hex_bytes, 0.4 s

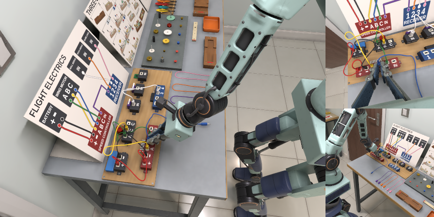R -39 704 368, -55 83 8, 14 0 99, 8. Base. Camera 764, -1 82 57, 100 1 0

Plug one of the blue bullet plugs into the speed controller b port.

7D47FE82F800800800FFF800800800
